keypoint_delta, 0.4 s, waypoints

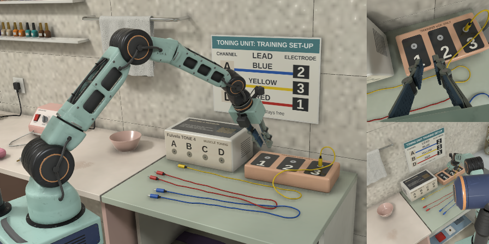R 238 573 1476, 40 84 37, 80 -12 -59, 25. Camera 728, -2 31 95, 100 6 0

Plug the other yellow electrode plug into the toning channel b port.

R421490535432515488448519524
